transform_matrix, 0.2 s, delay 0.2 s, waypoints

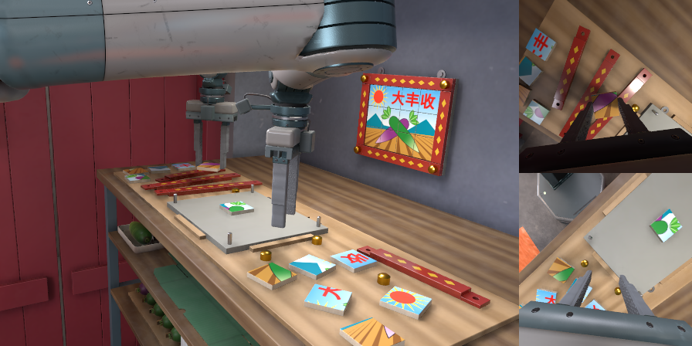R 606 -101 76, 0 1 -100, 71 70 1, 65. L 631 334 76, 0 1 -100, 77 -64 0, 57. Base. Camera 190 -777 350, 46 86 -24, 89 -46 4
right matrix: -0.704 0.710 0.004 0.606 0.710 0.704 0.006 -0.101 0.001 0.007 -1.000 0.076; gripper: 0.065
left matrix: 0.643 0.766 0.000 0.631 0.766 -0.643 0.006 0.334 0.005 -0.004 -1.000 0.076; gripper: 0.057
base: 0.000 0.000 0.000

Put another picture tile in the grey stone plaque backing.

right matrix: -0.357 0.934 0.000 0.608 0.934 0.357 0.000 -0.196 0.000 0.000 -1.000 0.057; gripper: 0.066
left matrix: 0.893 0.450 -0.005 0.584 0.450 -0.893 0.004 0.208 -0.003 -0.006 -1.000 0.076; gripper: 0.047
base: -0.001 0.000 0.000
